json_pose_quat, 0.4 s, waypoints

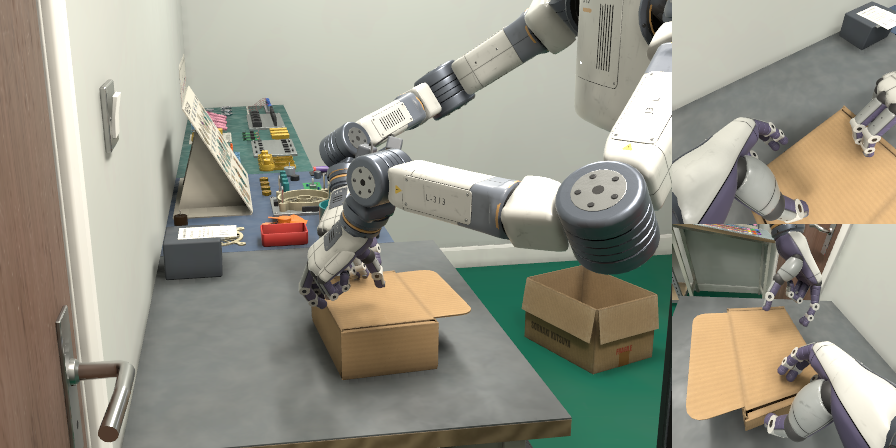R 473 -79 95, -33 20 -92, 53 85 -1, 51, tips 15 14 125, 24 80 125, 6 79 125, -10 41 66, -21 39 60. L 520 74 113, -32 -37 -87, -95 15 29, 76, tips 15 -1 125, 24 -93 126, 6 -92 126, -10 -40 66, -21 -39 60. Base. Camera 644 1303 582, -8 -95 -28, -100 9 -2
{"right": {"position": [0.473, -0.079, 0.095], "rotation": [0.190, -0.274, -0.941, -0.048], "gripper": 0.051, "thumb": [0.015, 0.014, 0.125], "index": [0.024, 0.080, 0.125], "middle": [0.006, 0.079, 0.125], "ring": [-0.010, 0.041, 0.066], "little": [-0.021, 0.039, 0.060]}, "left": {"position": [0.520, 0.074, 0.113], "rotation": [0.252, 0.652, -0.715, 0.028], "gripper": 0.076, "thumb": [0.015, -0.001, 0.125], "index": [0.024, -0.093, 0.126], "middle": [0.006, -0.092, 0.126], "ring": [-0.010, -0.040, 0.066], "little": [-0.021, -0.039, 0.060]}, "base": [0.000, 0.000, 0.000]}

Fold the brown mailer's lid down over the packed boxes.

{"right": {"position": [0.470, -0.083, 0.090], "rotation": [0.187, -0.263, -0.946, -0.037], "gripper": 0.055, "index": [0.024, 0.081, 0.125], "middle": [0.004, 0.087, 0.128]}, "left": {"position": [0.520, 0.026, 0.080], "rotation": [0.198, 0.705, -0.681, -0.030], "gripper": 0.078, "thumb": [0.015, 0.000, 0.125], "middle": [0.006, -0.093, 0.126]}}
